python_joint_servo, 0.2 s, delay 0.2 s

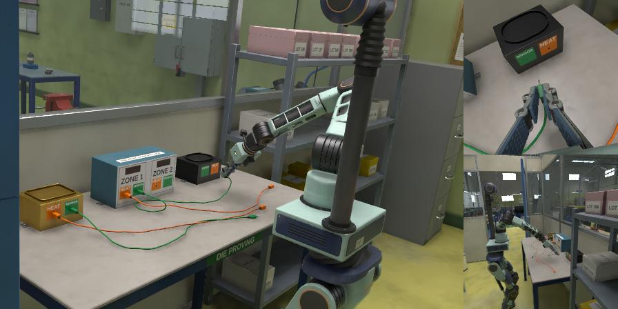R joints 77 63 62 116 51 -34 83, 588 -255 902, 65 -17 -74, -25 -97 1, 11. Torso joints 383. Base. Camera -567 1318 1515, 56 -78 -27, -79 -61 11
arm.servo_j([1.343, 1.106, 1.080, 2.032, 0.883, -0.590, 1.454])
arm.gripper.move(0.011)
torso.move(0.383)
base.move(0.000, 0.000, 0.000)

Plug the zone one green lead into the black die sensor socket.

arm.servo_j([1.180, 1.044, 0.850, 1.790, 1.172, -0.198, 1.076])
arm.gripper.move(0.000)
torso.move(0.382)
